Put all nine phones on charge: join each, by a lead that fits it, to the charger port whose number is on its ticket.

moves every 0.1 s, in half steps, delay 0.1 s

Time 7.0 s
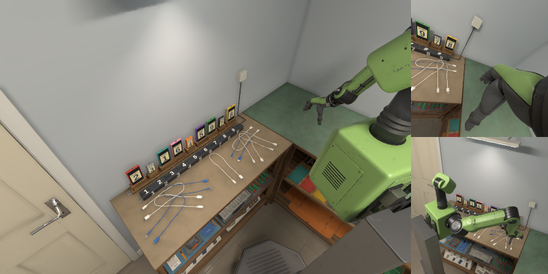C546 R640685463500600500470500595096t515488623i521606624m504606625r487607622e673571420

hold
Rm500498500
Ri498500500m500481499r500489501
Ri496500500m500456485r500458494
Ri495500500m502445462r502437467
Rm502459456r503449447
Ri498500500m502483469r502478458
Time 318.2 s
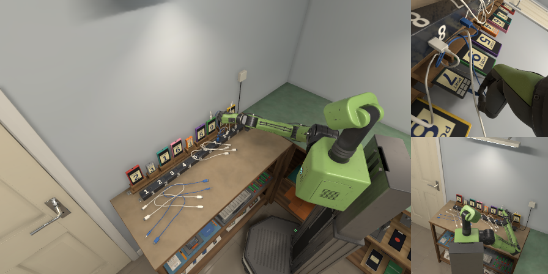C546 R524723519461513591408500460000t512539607i519552610m507544565r490542557e636726473

Rt509523484m500501499
Rt509524483i506477480
hold
hold
R500512504499500497500
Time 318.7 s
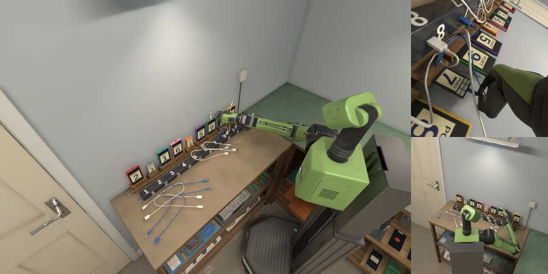C546 R524723519461513591408500461000t512539607i519552610m507545564r490542556e636726473

R502518505
R500520504
R500520506
R499516508
R499512508i505478481m500500499r500501499
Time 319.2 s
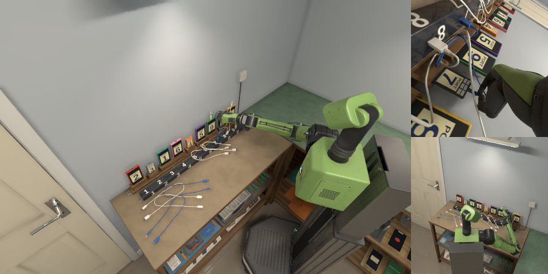C546 R525723519461513591408500460000t512539607i519552610m507545564r490542556e636726473

R499510508t509520486i505480484m500499500r499500500
R499508508t507509493i502493492m500500503r500499504
Rt505495499i499508497m500497507r500498508
Rt504491499i499512498m500499506r500500507
R498508506500500500500t505489501i499512499r500499505
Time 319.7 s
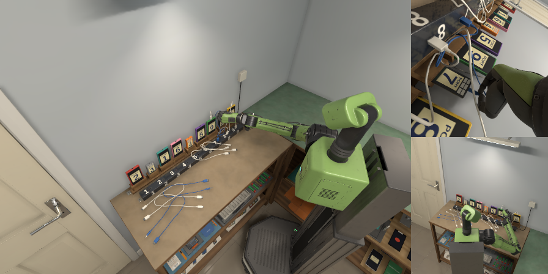C546 R525723519461514591408500461000t514539606i519554608m507544566r490541560e636726473

Rt502493501i499509500m500500502r500499503
Rt501498500i499504500m499500505
R496498498
R500496494i500501501
R503496488501498498500i500500501
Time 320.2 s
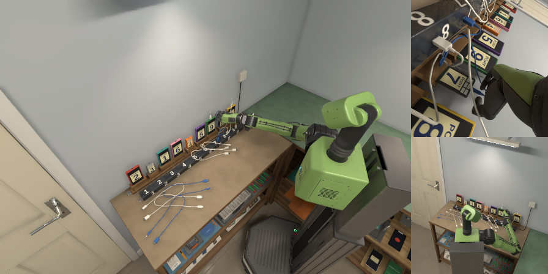C546 R525724520461514591408501461010t518530606i517566607m506543574r490540566e636726473

R514494477500498496500i500499500
R524494467497498492500i500498500
R538484455496500490500i500498500
R545474447496502488500
R548462446496504488500
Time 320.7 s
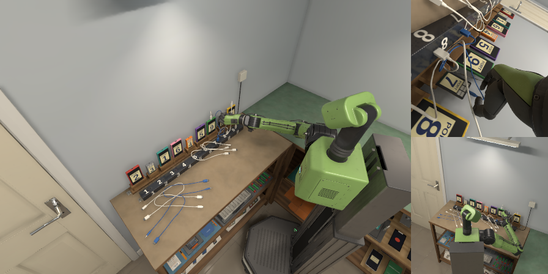C546 R529722513461517590409504460009t518530606i517565608m506543574r490540566e642721476

R546454450497508490500
R536462465498508495500
R518480483
hold
hold
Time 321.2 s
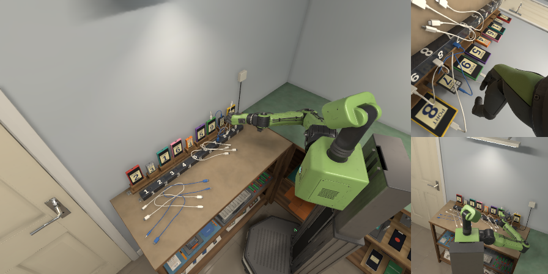C546 R539714503466521592407510464009t518530606i518565608m506543574r490540566e648706483

hold
hold
hold
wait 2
B499500500
B490500500
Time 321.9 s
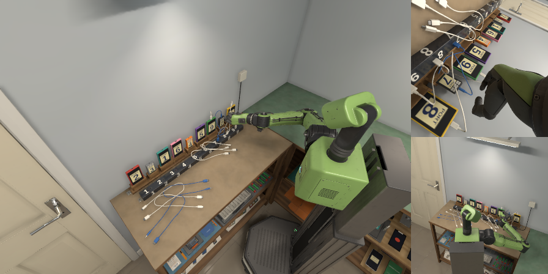C546 R539714503466521592407510464009t518530606i518565608m506543574r490540566e648706483

B478500500
B471500500
B476500500
B489500503
B498500515
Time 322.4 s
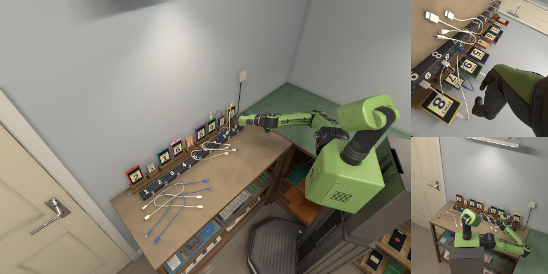C546 R550713499466521592407509464009t518530606i518565608m506543574r490540566e658706480

B502500534
R494502498 B501500551
B500500559
B499500556
B500500544
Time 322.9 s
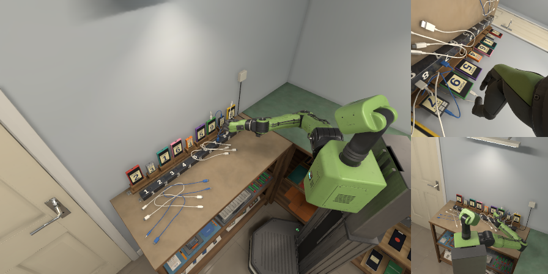C546 R527714483452521585414510449009t518530606i518565608m506543574r490540566e637708481

B500500525
hold
R503498502
hold
hold
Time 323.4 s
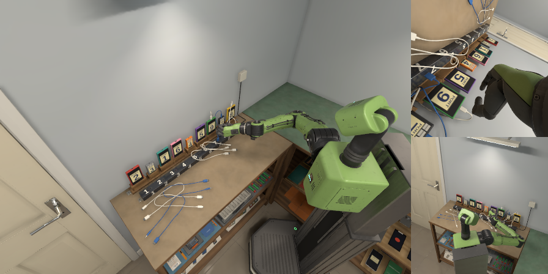C546 R522713478448521583417510445009t518530606i518565608m506543574r490540566e632707481

hold
hold
hold
R496502499500492500500t500501500
R488506499498482499500t500503499i501496498m500500499
R482512498493470496500t500502500i500497500m500501500
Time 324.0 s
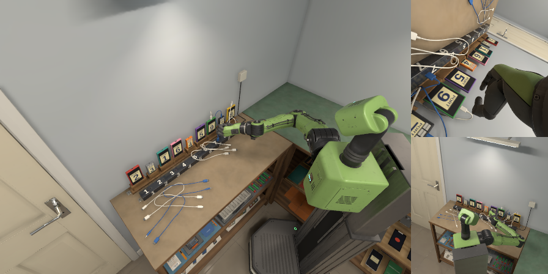C546 R521714479445521581419510443009t518530606i518565608m506543574r490540566e633702484

R479516495488464492500t500503499i500496498m500501499r500500499
R477518491485462490500t500500501i500500501m500500501r500500501
R478518490482462488500t500503499i500496499m500500499r500500499
R482514490478464485500t500498501i500501501m500500501r500500501
R488510492477464484500t500499500
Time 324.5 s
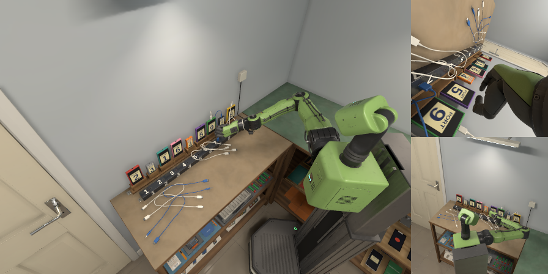C546 R515718476427532560438507422004t518533606i518561608m506543574r490540566e631679490

R495508494476466481500
R502504494477468480500
R509502494478468475500
R517498497477470473500i500499500
R523496499479472467500
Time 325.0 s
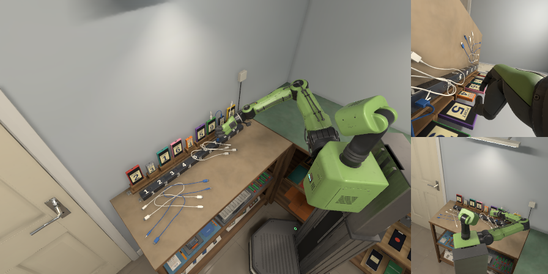C546 R514721474421554529465498406006t518532606i518563608m506543574r490540566e624661490

R527494499483472462500
R532492500488472453500
R533490501493474447500
R530492499499476441500
R526494498506478438500
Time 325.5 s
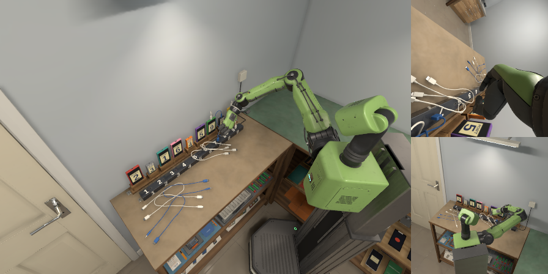C546 R522720473443582502486493401006t518532606i518562608m506543574r490540566e611644485

R517500497511482437500
R509504494514486440500
R502506489512490450500
R500504490509492465500
R501502496505496482500
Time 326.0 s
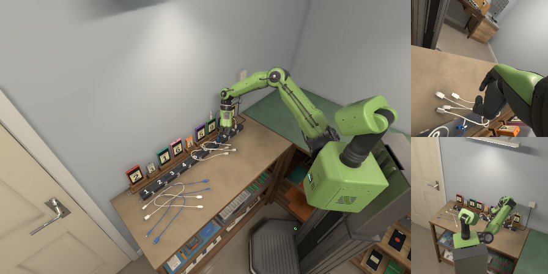C546 R528721472493600505501505400006t518532606i518562608m506543574r490540566e582634469

hold
hold
hold
R498500499
R498508499e500508500
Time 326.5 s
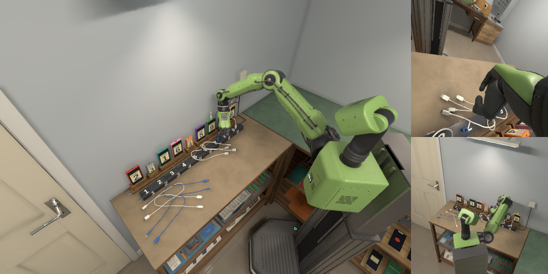C546 R529721472498600507503507400006t518532606i518562608m506543574r490540566e580634468

R500522500e500522500
R500540500e500538500
R500552500e498546499
R498558499e497550501
R498552499e498548499
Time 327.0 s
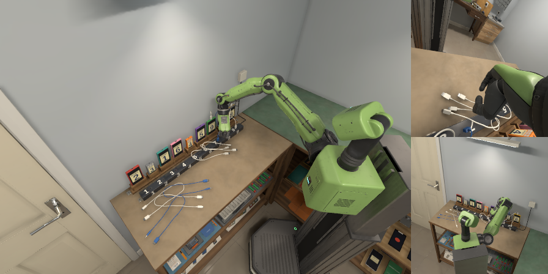C546 R529729472498600507502507400006t518532606i518562608m506543574r490540566e580641469

R498548499e500548500
R500546500e500546500
R500548500e500548500
R500544500e500546500
R498532499e501540498
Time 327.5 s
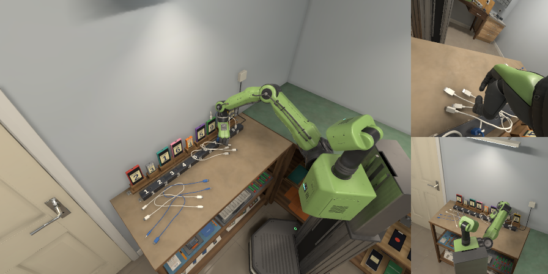C546 R529742472498600507503507400006t518532606i518562608m506543574r490540566e580654469

R498514499
hold
hold
hold
hold
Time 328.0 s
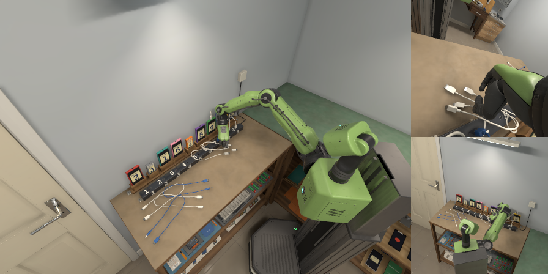C546 R528746471498600507503507400006t518532606i518562608m506543574r490540566e580659468

R507530500
R514554500
R512546501
R504518501
hold
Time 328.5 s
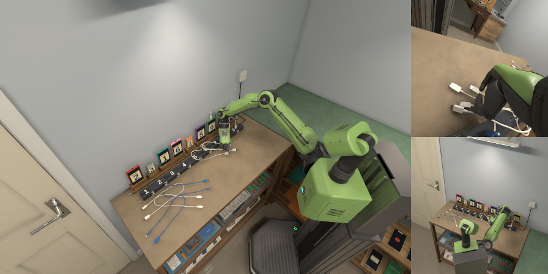C546 R530754472498600507503507400006t518532606i518562608m506543574r490540566e580662470

R501500498500500500500
hold
hold
hold
R516516501494498501500
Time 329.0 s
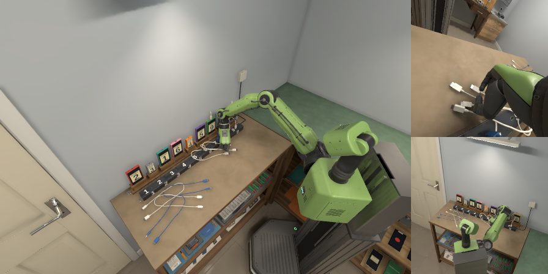C546 R530754472498600507502507400006t518532606i518562608m506543574r490540566e580662470

R534530504490496500500
R537534503489496498500
R528528502493498496500
R516520498
R508516498
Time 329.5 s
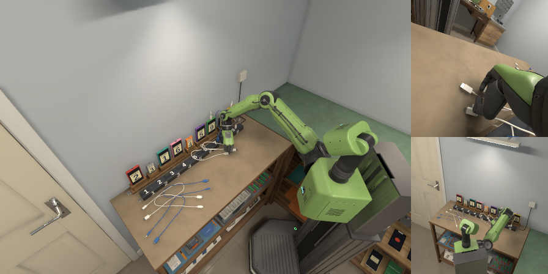C546 R537760472499600501505501400006t518532606i518562608m506543574r490540566e582666473

R503512499502500501500
R502510501t500500501
hold
R500502500
Rt500504500i500495500
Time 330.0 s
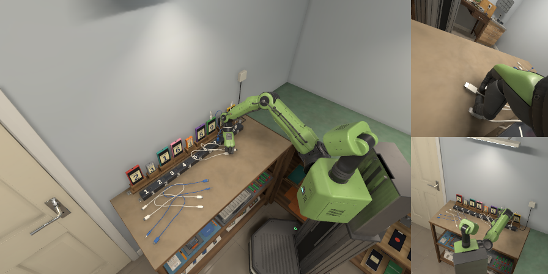C546 R538762472499600501505501400005t518532606i518562608m506543574r490540566e582667474

Rt500505500
Ri501495500
Ri501495500
Ri501495500
Rt499497500i500495500
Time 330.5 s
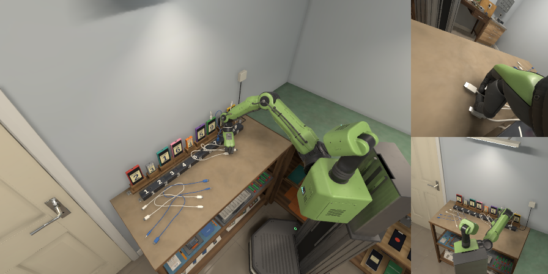C546 R538762472499600502505502400000t518537606i519555608m506543574r490540566e582667473

Rt500503498i500495497m500500499r500500499
Rt501512493i502488492m500500497r500500497
Rt503518489i504485488m500500497
Rt502514492i503487492m500500497r500500497
Rt502514492m500500497r500500497
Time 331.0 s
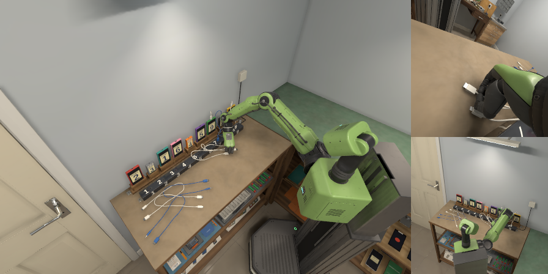C546 R538762472499600501505501400000t518538605i520551607m506543572r490540564e582667474

Rt501511494i502490494m500500497
R500498500t501510495i502491495m500500497r500500497
R500492500498500499500m500500497r500501497
R500480500497500498500m500500497
R500468500496500495500m500500497r500501497
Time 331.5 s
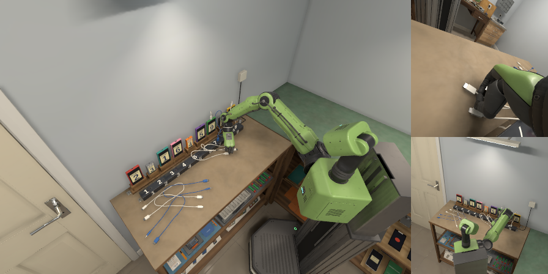C546 R538762472499600501505501400000t517538606i519551608m506544567r490541560e582667474

R500464500496500492500m500500497
R500464500496500492500m500501498r500501498
R500472500497502493500m500501498
R500484500m500501499r500501499
hold
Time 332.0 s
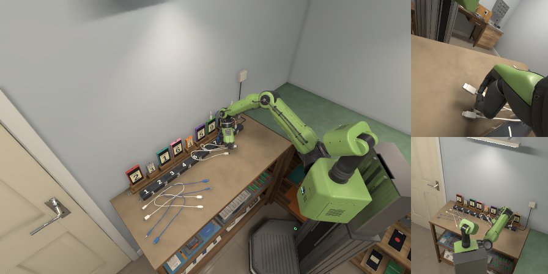C546 R538754472505600497504497400000t517538606i519551608m506544563r490542556e582665473

hold
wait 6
R501496498
R501486498e500486500
R500470500e500470500
R500454500e500456500
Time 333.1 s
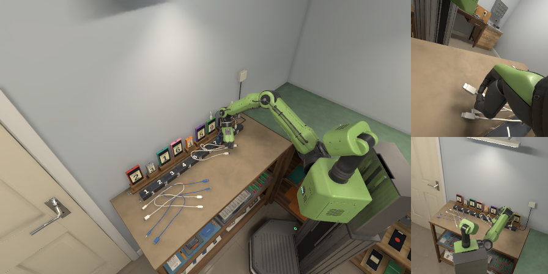C546 R538752472505600497504497400000t517538606i519551608m506545563r490543556e582664473

R501444498e500452500
R501442498e503450499
R503448499e500452500
R503450499e500454500
R503450499e500454500
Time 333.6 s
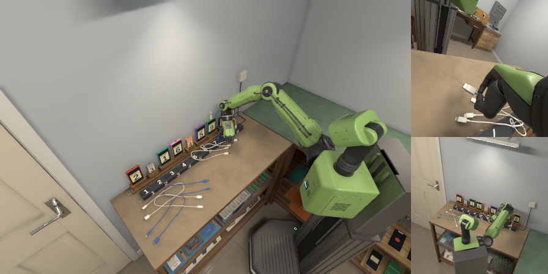C546 R538739472505600497504496400000t517538606i519551608m506545563r490543556e583651473

R503452499e500454500
R503456499e498456499
R503468499e497462501
R500484500
R500496500
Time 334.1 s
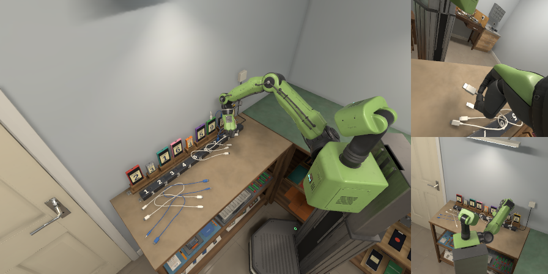C546 R538728472505600497504496400000t517538606i519551608m506545563r490543556e582639473

hold
hold
hold
R499472497495498504500
R499442494489498509500
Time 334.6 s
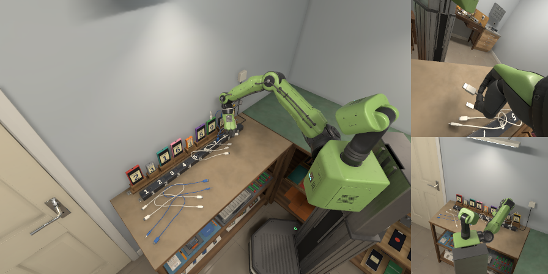C546 R538727472505600497504497400000t517538606i519551608m506545563r490543556e583638473

R500410490483498518500
R503392488481496524500
R503380488482492526500
R505380486485490529500t502513493i503489492
R503382485489490531500t502515491i503487490
